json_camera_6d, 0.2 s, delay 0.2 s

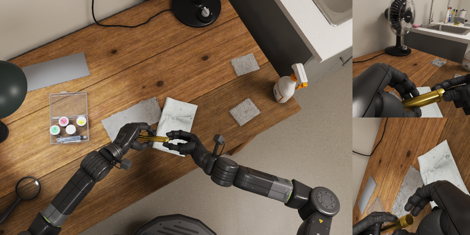R -25 76 1292, -98 -12 16, 20 -49 85, 30, tips 15 24 124, 24 69 125, 6 69 125, -10 40 66, -21 39 59. L -84 67 1300, 66 14 74, -12 99 -8, 12, tips 14 -32 124, 23 -61 125, 6 -58 126, -10 -43 56, -22 -42 50. Camera 1426, 8 -30 -95
{"right": {"position": [-0.025, 0.076, 1.292], "rotation": [0.024, -0.864, -0.503, 0.196, -0.489, 0.850], "gripper": 0.030, "thumb": [0.015, 0.024, 0.124], "index": [0.024, 0.069, 0.125], "middle": [0.006, 0.069, 0.125], "ring": [-0.010, 0.040, 0.066], "little": [-0.021, 0.039, 0.059]}, "left": {"position": [-0.084, 0.067, 1.300], "rotation": [0.745, 0.038, -0.666, -0.120, 0.990, -0.078], "gripper": 0.012, "thumb": [0.014, -0.032, 0.124], "index": [0.023, -0.061, 0.125], "middle": [0.006, -0.058, 0.126], "ring": [-0.010, -0.043, 0.056], "little": [-0.022, -0.042, 0.050]}}

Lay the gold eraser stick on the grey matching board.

{"right": {"position": [-0.026, 0.075, 1.291], "rotation": [-0.041, -0.637, -0.769, 0.197, -0.760, 0.619], "gripper": 0.031, "thumb": [0.015, 0.024, 0.124], "index": [0.024, 0.070, 0.125], "middle": [0.006, 0.069, 0.125], "ring": [-0.010, 0.040, 0.066], "little": [-0.021, 0.039, 0.059]}, "left": {"position": [-0.084, 0.067, 1.300], "rotation": [0.745, 0.038, -0.666, -0.120, 0.990, -0.077], "gripper": 0.000, "thumb": [0.016, -0.048, 0.119], "index": [0.023, -0.053, 0.122], "middle": [0.006, -0.050, 0.122], "ring": [-0.010, -0.043, 0.056], "little": [-0.022, -0.042, 0.051]}}
